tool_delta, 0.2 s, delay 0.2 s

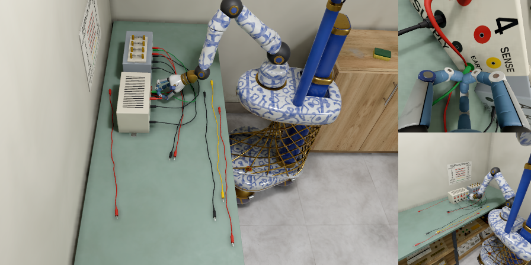R -107 1354 1411, -85 52 -4, -30 -43 85, 1, tips 0 -11 134, 3 1 131, -9 4 134. Base. Camera 1397, 6 76 65, 100 -7 0

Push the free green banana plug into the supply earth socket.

R497499497500500500522t500491499i514509502m492506498 B501500500
